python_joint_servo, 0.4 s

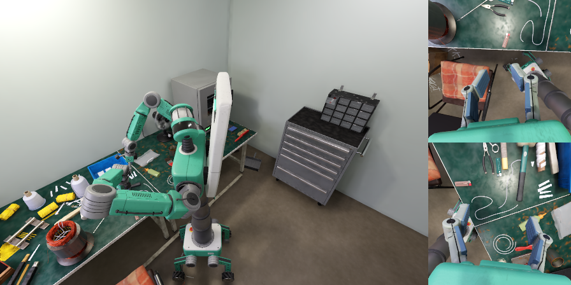R joints 137 6 21 109 -46 -23 35, 515 -173 328, 21 7 -97, 28 -96 -1, 92. L joints 126 23 57 119 100 52 -121, 442 87 384, 22 -14 -97, -48 -88 2, 40. Torso joints 425. Base. Camera -116 836 1351, 1 -79 -61, -100 -1 -1
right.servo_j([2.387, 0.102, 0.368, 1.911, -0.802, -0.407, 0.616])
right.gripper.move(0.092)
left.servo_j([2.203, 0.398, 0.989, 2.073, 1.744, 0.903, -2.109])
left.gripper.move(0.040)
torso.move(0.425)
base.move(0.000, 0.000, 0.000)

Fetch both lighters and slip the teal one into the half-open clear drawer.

right.servo_j([2.156, 0.071, 0.366, 1.709, -0.860, -0.339, 0.504])
right.gripper.move(0.035)
left.servo_j([2.003, 0.317, 0.900, 1.990, 1.500, 0.734, -2.191])
